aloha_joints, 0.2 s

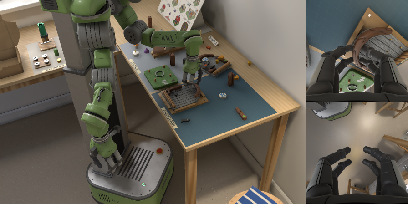R joints 66 -49 90 72 60 -148 9, 207 -477 888, 0 0 -100, 97 -24 0, 29, tips 18 -22 146, 18 23 147, -18 23 146, -18 -23 146. L joints -10 -55 77 81 133 130 -141, 342 153 813, 0 0 -100, -25 -97 0, 17, tips 18 16 145, 18 -16 145, -18 -15 145, -18 14 145. Torso joints 681. Base. Camera 726 -1140 1915, -32 67 -67, 93 37 -7
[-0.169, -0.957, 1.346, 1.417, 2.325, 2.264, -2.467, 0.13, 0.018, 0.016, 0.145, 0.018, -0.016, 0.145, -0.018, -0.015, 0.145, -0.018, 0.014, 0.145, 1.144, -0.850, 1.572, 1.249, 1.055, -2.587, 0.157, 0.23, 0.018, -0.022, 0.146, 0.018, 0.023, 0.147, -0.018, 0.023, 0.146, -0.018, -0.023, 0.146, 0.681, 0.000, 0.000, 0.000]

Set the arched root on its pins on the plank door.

[-0.159, -0.967, 1.330, 1.425, 2.331, 2.251, -2.461, 0.01, 0.018, 0.010, 0.143, 0.018, -0.007, 0.142, -0.018, -0.007, 0.142, -0.018, 0.006, 0.142, 1.144, -0.850, 1.571, 1.250, 1.054, -2.587, 0.156, 0.23, 0.018, -0.022, 0.146, 0.018, 0.023, 0.146, -0.018, 0.022, 0.146, -0.018, -0.023, 0.146, 0.681, 0.000, 0.000, 0.000]
